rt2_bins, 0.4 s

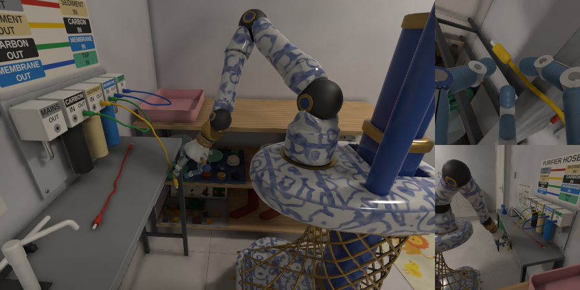R 467 -77 755, 56 0 -83, 83 0 56, 28, tips 0 -22 147, 19 11 146, -19 11 146. Base. Camera 297 602 1226, 5 -89 -46, -100 -6 1

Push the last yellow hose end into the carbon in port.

0 130 127 123 128 128 128 205 128 128 128 128 128 128 128 128 128 128 128 128
